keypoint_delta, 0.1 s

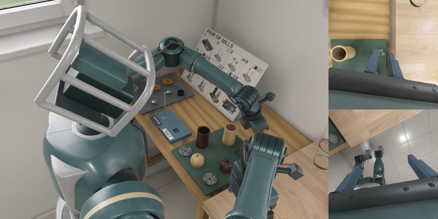R 204 653 394, 0 100 0, 32 0 -95, 110. L 356 791 780, 41 90 13, 30 1 -95, 22. Base. Camera 977, 1 66 75, 100 -2 0

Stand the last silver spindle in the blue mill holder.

R500500500 L500524500 B500500500
